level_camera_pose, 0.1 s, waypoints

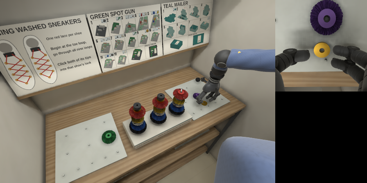R 454 706 647, 1 100 -1, 92 0 39, 44, tips 0 -34 159, 15 32 160, -15 32 160. Base. Camera 1542, -2 68 73, 100 2 0
R613677412501600499592500539044t500500500i500500500m500500500 B500500500

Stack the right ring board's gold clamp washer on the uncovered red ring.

R614681412500600499592500538044i500499500 B500500499
